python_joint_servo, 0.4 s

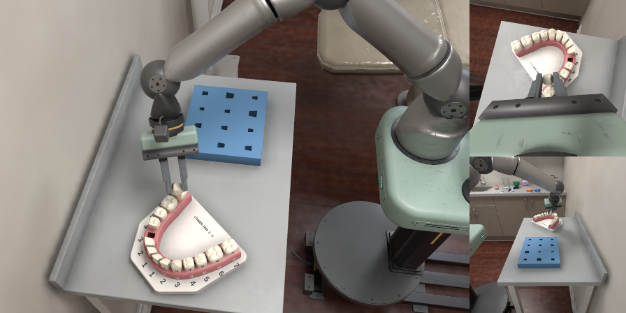R joints 6 48 32 78 13 60 84, 607 254 140, -16 53 -83, 96 28 0, 21. Torso joints 541. Base. Camera 428 694 904, 7 -57 -82, -99 -13 0
arm.servo_j([0.111, 0.830, 0.555, 1.355, 0.220, 1.048, 1.459])
arm.gripper.move(0.021)
torso.move(0.541)
base.move(0.000, 0.000, 0.000)

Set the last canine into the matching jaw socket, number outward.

arm.servo_j([-0.027, 0.919, 0.503, 1.189, 0.278, 0.951, 1.668])
arm.gripper.move(0.018)
